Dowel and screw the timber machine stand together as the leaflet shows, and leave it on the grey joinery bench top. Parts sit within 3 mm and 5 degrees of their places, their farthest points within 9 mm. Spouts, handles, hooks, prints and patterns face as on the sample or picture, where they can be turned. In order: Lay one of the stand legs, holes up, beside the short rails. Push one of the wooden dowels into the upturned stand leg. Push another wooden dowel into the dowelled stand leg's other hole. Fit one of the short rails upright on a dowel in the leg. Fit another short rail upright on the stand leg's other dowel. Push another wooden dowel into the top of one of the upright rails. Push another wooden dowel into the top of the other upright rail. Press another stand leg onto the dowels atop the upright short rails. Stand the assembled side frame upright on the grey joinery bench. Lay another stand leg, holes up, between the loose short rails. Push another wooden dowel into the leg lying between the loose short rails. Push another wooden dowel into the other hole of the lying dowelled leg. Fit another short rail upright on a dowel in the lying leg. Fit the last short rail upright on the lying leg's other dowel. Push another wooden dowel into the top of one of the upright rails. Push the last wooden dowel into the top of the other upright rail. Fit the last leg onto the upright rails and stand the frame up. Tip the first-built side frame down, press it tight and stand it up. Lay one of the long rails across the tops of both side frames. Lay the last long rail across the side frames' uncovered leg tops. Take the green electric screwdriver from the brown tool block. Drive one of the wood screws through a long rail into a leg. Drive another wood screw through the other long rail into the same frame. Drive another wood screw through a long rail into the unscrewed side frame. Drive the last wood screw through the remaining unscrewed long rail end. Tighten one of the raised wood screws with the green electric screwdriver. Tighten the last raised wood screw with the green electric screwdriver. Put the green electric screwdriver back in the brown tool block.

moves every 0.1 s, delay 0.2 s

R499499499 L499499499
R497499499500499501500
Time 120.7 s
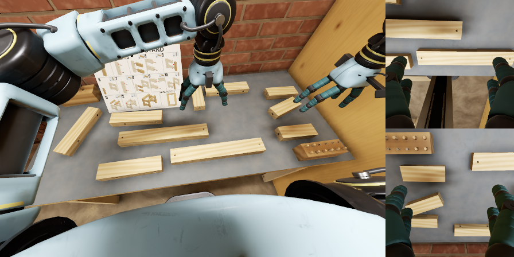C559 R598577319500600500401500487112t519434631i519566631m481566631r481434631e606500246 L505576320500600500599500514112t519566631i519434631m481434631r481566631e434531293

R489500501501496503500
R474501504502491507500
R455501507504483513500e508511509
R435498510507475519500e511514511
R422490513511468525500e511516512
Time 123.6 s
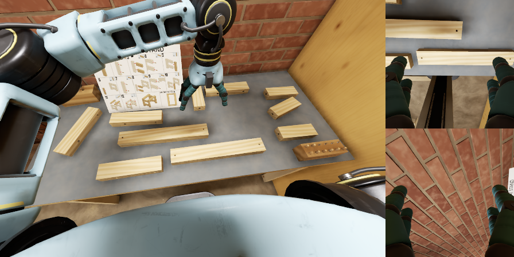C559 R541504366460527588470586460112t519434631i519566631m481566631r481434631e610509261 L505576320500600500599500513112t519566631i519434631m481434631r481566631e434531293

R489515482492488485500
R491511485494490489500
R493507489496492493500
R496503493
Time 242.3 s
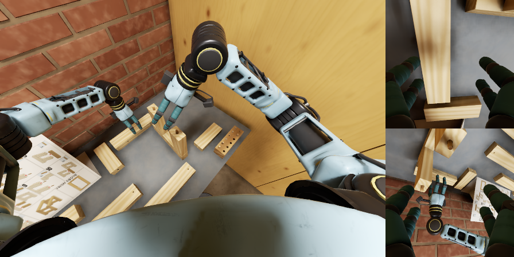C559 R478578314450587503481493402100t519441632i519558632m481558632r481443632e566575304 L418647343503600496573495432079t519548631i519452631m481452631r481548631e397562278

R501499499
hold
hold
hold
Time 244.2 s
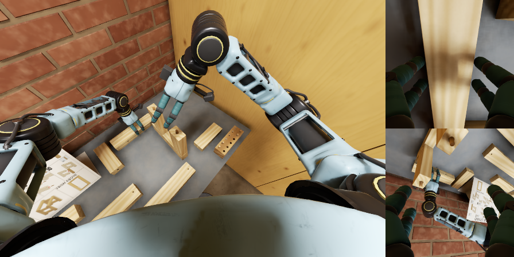C559 R478577314451587503483493402103t519440631i519559632m481560631r481440631e566574304 L417662346500600500573499432061t519538631i519461631m481461631r481539631e404570281

Lt500455481i500561464m500561464r500439464
Lt500457482r500441465
Lt500463487i500554473m500554473r500447473
Lt500469490i500548480m500547480r500454480
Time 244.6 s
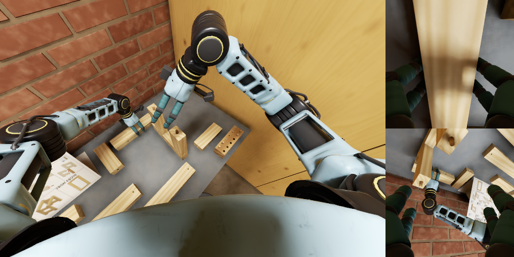C559 R478577314451587503483493402103t519440631i519559632m481560631r481440631e566574304 L417664347500600500573500432055t519535630i519464631m481464631r481535631e404571281

Lt500474493i500542485m500542485r500459485
Lt500477494i500538488m500538488r500463488
R501499498500499500500 L500497498t500479495i500535490m500534490r500466490
R504493493500497500500 L501489499t500479496i500534491r500467491
R507485487500493501500 L502478500501501499500m500533491
R510476480501488501500e506484505 L504465502505505497500i500535490m500535490
R511471474501484501500e508478507 L505456504509510494500r500466490
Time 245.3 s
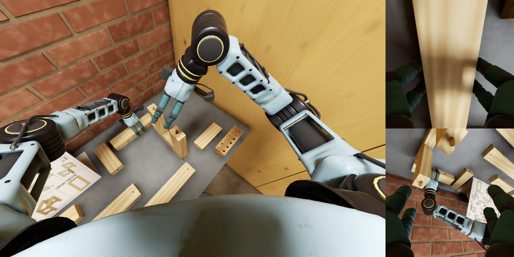C559 R479576313451587501485493401103t519440631i519559632m481560631r481440631e566574304 L417662346500600500573500432056t519536630i519463631m481463631r481536631e403569280

R512469471502482500500e510471508 L506449505513513492500e468475483
R511471470501481500500e507474507 L506448506515514491500t500478495i500536489m500536489r500465489e470477480
R510475473501483500500e504480505 L505448505516513491500e471479477
R509481477500487500500e503485503 L504450505517513492500
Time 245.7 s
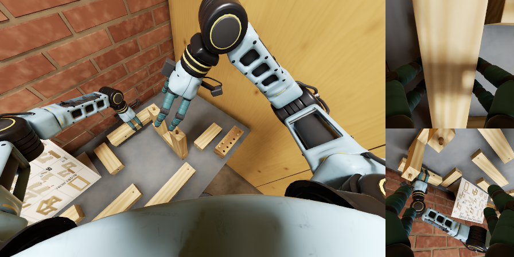C559 R481568306450586495501495400103t519440631i519559632m481560631r481440631e569568306 L418650348506599509567503425056t519536630i519463631m481464631r481536631e395563276

R506488485500492500500e503490502 L504451504517512492500
L505451503518512493500
L506453501518511493500
L507453501519511494500
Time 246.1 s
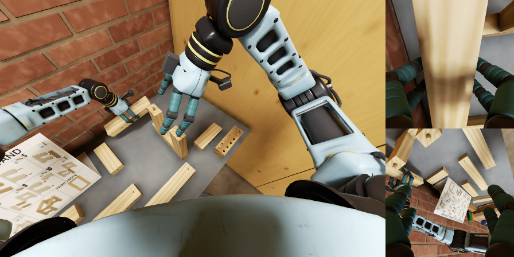C559 R485560298452587487518496402103t519440631i519559632m481560631r481440631e570561308 L420630351520594529554514417056t519536630i519463631m481464631r481536631e383555265

L507455500520510495500
L508456499520510496500
L509457498521510496500
L510459497521510497500
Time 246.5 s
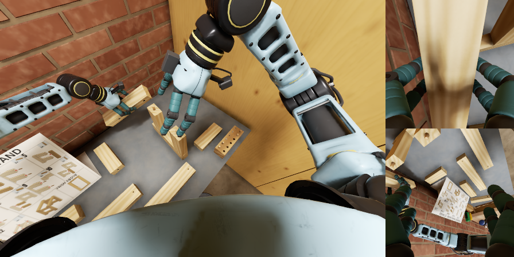C559 R485560297452587487519495402103t519440631i519559632m481560631r481440631e570561308 L422616352530585544545528415056t519536630i519463631m481464631r481536631e378553258

L511461495521510498500
L512462494521509499500
L514464492521509500500
L515466491521509500500
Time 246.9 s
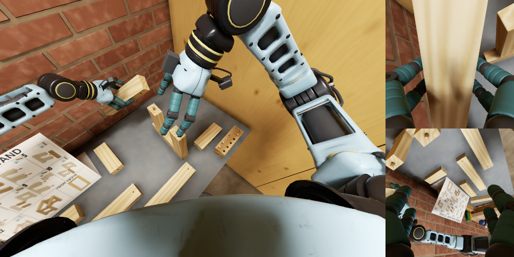C559 R485560298452587487519495402103t519440631i519559632m481560631r481440631e570561308 L426600352540568561536550421056t519536630i519463631m481464631r481536631e374552247

L517469490521509501500
L519471489521509501500
L521475486521509502500
L524478484521510502500
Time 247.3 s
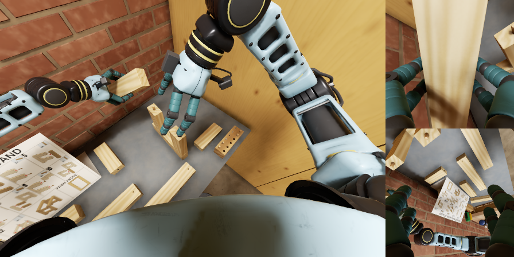C559 R485560298452587487519495402103t519440631i519559632m481560631r481440631e570561308 L430590350546553571528567431056t519536630i519463631m481464631r481536631e372551242

L525482483521510503500
L526486482521510503500
L527491482520510503500
L528495481520510504500e501513495
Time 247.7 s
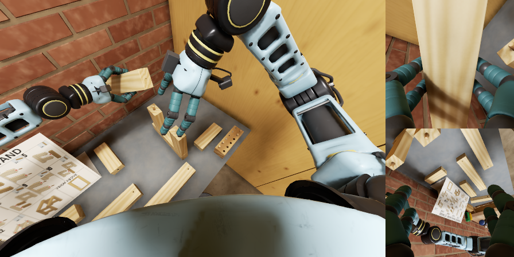C559 R485560298452587487519495402103t519440631i519559632m481560631r481440631e570561308 L438581345554535577520583448056t519536630i519463631m481464631r481536631e371551237

L529499480520510504500e502523495
L528503480520510504500e504529495
L527506480520510504500e504529495
L526509480520510505500e505526498
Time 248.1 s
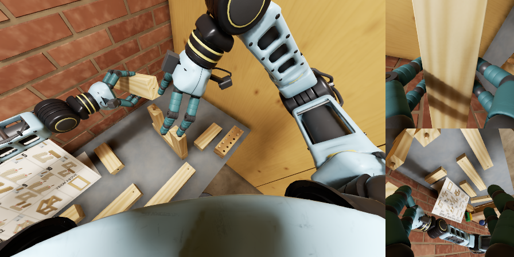C559 R485560298452587487519495402103t519440631i519559632m481560631r481440631e570561308 L447579339562519576510594468056t519536630i519463631m481464631r481536631e371555234

L526512480519510505500e506524500
L527516479516509504500e507523501
L531524477510506503500
L532531475505503501500
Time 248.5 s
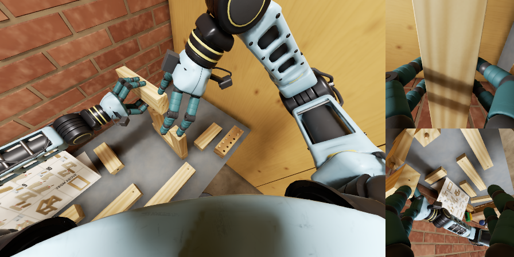C559 R485560298452587487519495402103t519440631i519559632m481560631r481440631e570561308 L457582332571503570502600493056t519536630i519463631m481464631r481536631e373566233

L528533478
L520529484
L511519491
L505509496
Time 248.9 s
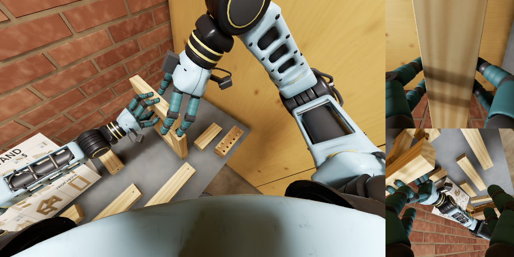C559 R485560298452587487519495402103t519440631i519559632m481560631r481440631e570561308 L466591325574500568500600500056t519536630i519463631m481464631r481536631e377576231

hold
hold
hold
L500502498500500501500
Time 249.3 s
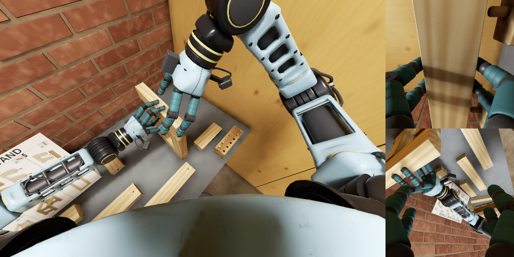C559 R484560298452587487519495402103t519440631i519559632m481560631r481440631e570561308 L468596323574500568501600500056t519536630i519463631m481464631r481536631e379580230

L500505498500499501500
L500507498
L501506499501499501500
L501506499
L501505499
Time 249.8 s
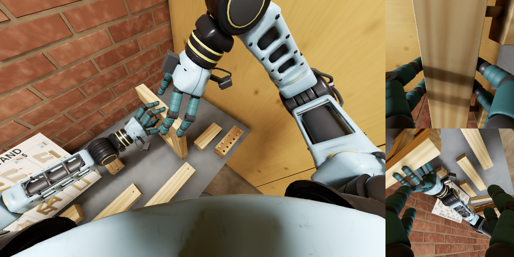C559 R484560298452587487519495402103t519440631i519559632m481560631r481440631e570561308 L468598323573500568500600500056t519536630i519463631m481464631r481536631e379581229

L501504499
hold
L501502498
Lt499479496i501535490m501535490r501466490
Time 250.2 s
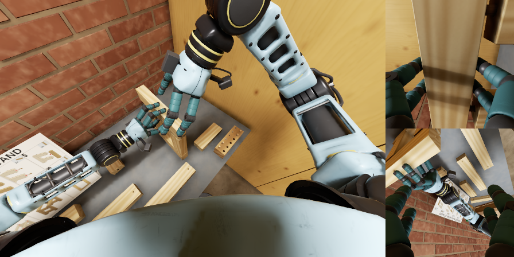C559 R484560298452587487519496402103t519440631i519559632m481560631r481440631e570561308 L468600323573500568500600501056t519535630i519463631m481463631r481536631e380582229

hold
L501502498
L501505498
L501508498
L501510498
L501512499t500481496i501535490m501534490r501468490
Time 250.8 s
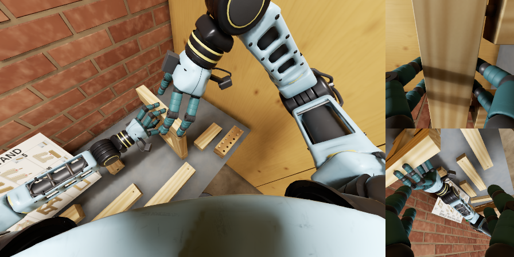C559 R484560298452587487519496402103t519440631i519559632m481560631r481440631e570561308 L468600323573500568500600501056t518535630i519463631m481463631r481535631e380582230

L501513499t500483497i501534491m501534491r501471492
L501514498t500485498i501533492m501533492r501474493
L500513498t500486497i500533493m500532493r500476494
Lt500489498i500531495m500531495r500481496
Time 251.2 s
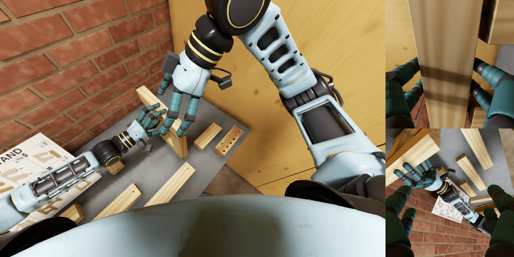C559 R484560298452587487519496402103t519440631i519559632m481560631r481440631e570561309 L468602324573499568500600501056t518531630i519459631m481459631r481531631e380583230

Lt500493499i500529496m500529496r500485497
Lt500496500i500526497m500526497r500489498
Lt500497499i500525497m500524497r500491498
R500501501 Lt500498500i500523498m500523498r500493499
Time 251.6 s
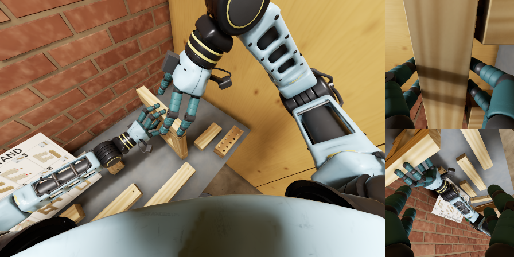C559 R484560298452587487519496402103t519440631i519559632m481560631r481440631e570561309 L468603324573498568501600502057t518529630i519455631m481455631r481529631e380583230

R495507509501496499500 Lt500499500i500523498m500522498r500494499
R488515518503491497500 Lm500523498
R481522526504485495500 Lt500498500i500524498m500524498r500493499
R477527531505481493500 Lt500497499r500492498
R476530533506479492500
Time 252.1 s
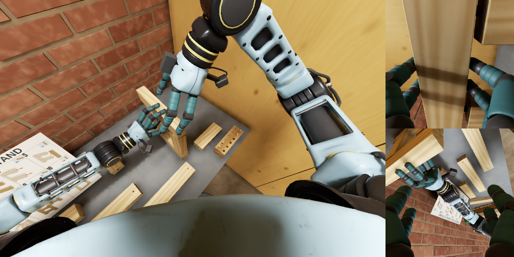C559 R482564302455588485525497403103t519440631i519559632m481560631r481440631e567562309 L468603324573499568501600501058t518529630i519455631m481455631r481529631e380583231

R475532533507479492500
R475533531507479493500 Lt500498500r500493499
R477534529507479493500 Li500525497m500525497r500492498
R482533524506481494500 Lt500497499i500526497m500526497r500491498
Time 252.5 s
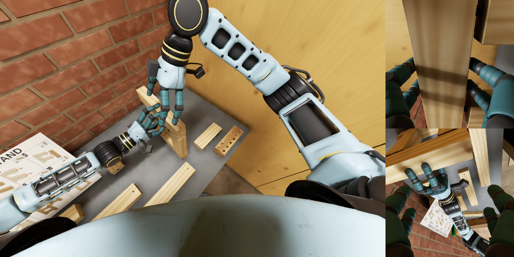C559 R473574313467593481548499412103t519440631i519559632m481560631r481440631e555560310 L468603324573499568501600501058t518529630i519455631m481455631r481529631e380583230

R487530518506485495500
R493520511504490497500 Lm500525497r500492498
hold
Li500527497m500527497r500490498
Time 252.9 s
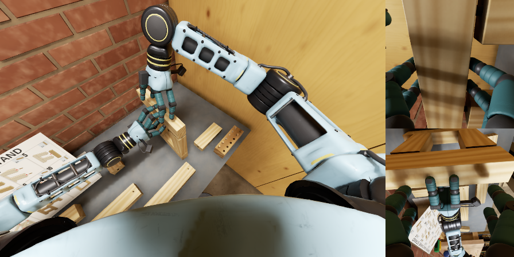C559 R467585321479596480566499425103t519440631i519559632m481560631r481440631e547559310 L468603324573499568501600501058t518529630i519455631m481455631r481529631e381583230

Lt500496500i500528497m500528497r500489498
Lr500489497
hold
R501503500 Li500527497m500527497r500490498
R501506500 Lt500497499i500526497m500526497r500491498
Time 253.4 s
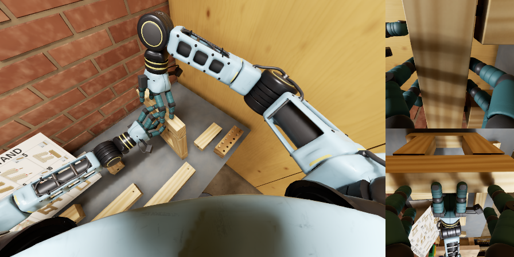C559 R467587322480596481568500427103t519440631i519559632m481560631r481440631e546559310 L468603324573499568501600501058t518529630i519455631m481455631r481528630e381583230

R501509500 L501509499t500498499i500525497m500525497r500492498
R501510500 L501510499i500525498m500524498r500493499
R501510500500501500500 L501511498i500524498
R501512500 L501512498t500497500i500526497m500526497r500491498
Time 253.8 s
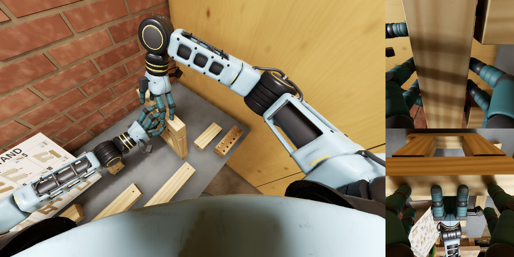C559 R467589322480596481568500427103t519440631i519560631m481560631r481440631e547560310 L468604324573499568501600501058t518529630i519455631m481455631r481529631e381583231

R501514500 L501512499t500495499i500528496m500528496r500489497
R501516500501500500500 L501512499i500529496m500529496r500488497
R500513499504500496500 Li500528497m500528497r500489498
R499511498508500492500 Lt500497500i500526497m500526497r500491498
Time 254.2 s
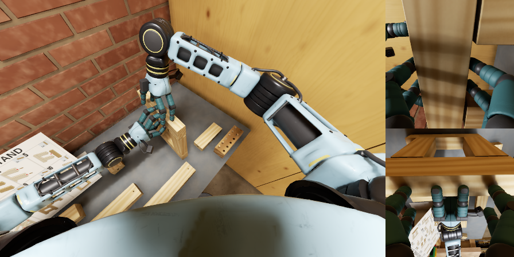C559 R466591323480596482567500426104t518440631i519560631m481560631r481440631e547561310 L468605324573499568501600502057t518528630i519455631m481455631r481528630e381584231

R499509498507500492500 Lt500498500m500525497r500492498
R500509499503500497500 Li500525498m500524498r500493499
R502509501496500505500 Lt500499500i500524498
R504510503491501510500t501499500 Lm500523498r500494499
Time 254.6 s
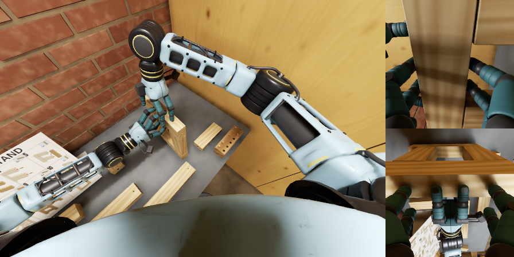C559 R466591322489599491568501426104t518440631i519560631m481560631r481440631e544559310 L468605324573499568501600502058t518529630i519455631m481455631r481528631e381584232

R504511502491501509500
hold
R502512501 Lm500524498
Ri500501500
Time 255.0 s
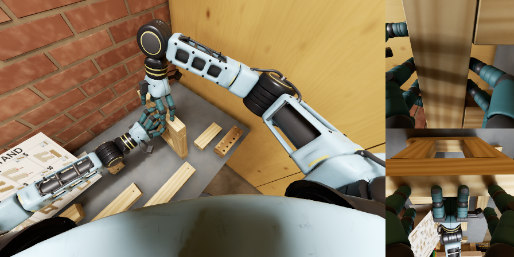C559 R467591323481597483567500426104t518439631i519560631m481560631r481440631e546561310 L468605324573499568500600501058t518529630i519455631m481455631r481529631e381584232

R501512501499500502500
Lt500498500
Rt502500500i500501501
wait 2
R502512500499501501500t501500500 Lm500523498
R501511499503501497500 Li500523498
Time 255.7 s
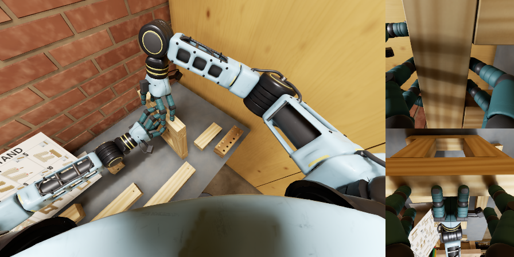C559 R467591323481597483568500426104t519440631i519560631m481560631r481440631e547561310 L468605324573499568500600501058t518529630i519455631m481455631r481529631e381584232

R500509499507501492500
R500509499507501493500 Lt500499499
R501508500503501497500
R502509501496501505500
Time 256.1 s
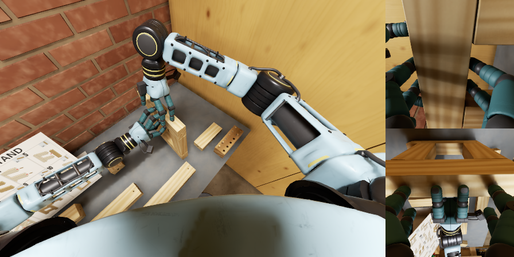C559 R466591322488599489568500426104t519439631i519560631m481560631r481440631e544559310 L468605324573499568500600501058t518529630i519454631m481455631r481529631e381584231

R504509502491501511500t501501500 Lt500497500i500526498m500526498r500491498
R505507503487501515500 Lt500494499i500530496m500530496r500487497
R505505503487501515500t501501501 Lt500493499i500531496m500531496r500486497
R505506502490501512500 Lt500495499i500530496m500530496r500488497
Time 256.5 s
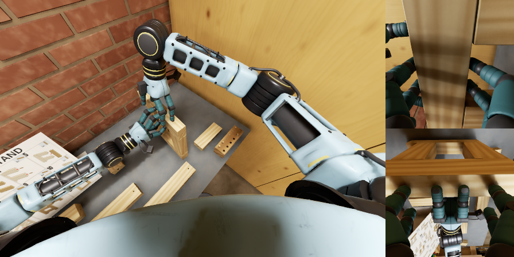C559 R467591323481596482568500426105t519439630i519561631m481560631r481440631e547561310 L469605324573499568500600501058t518529630i519455631m481455631r481528631e381584231

R503507501495501506500 Lt500497500i500528497m500527497r500490498
R501511499502500498500i500499500 Lt500498500i500526498m500525498r500492498
R499513498508500492500 Lt500499500i500524498m500524498r500493499
R499514498t501502501 Lm500523498r500494499
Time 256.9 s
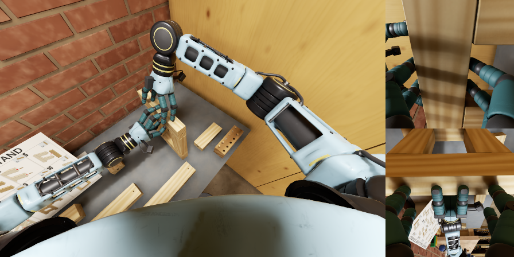C559 R467590323472593475567500426105t518439631i519561631m481560631r481440631e549564310 L468605324573499568500600501058t518528630i519455631m481455631r481528631e381584231

R500513499504501496500 Li500523498
Lt500499500r500494499
hold
R502512500499500501500t501503500i500499501
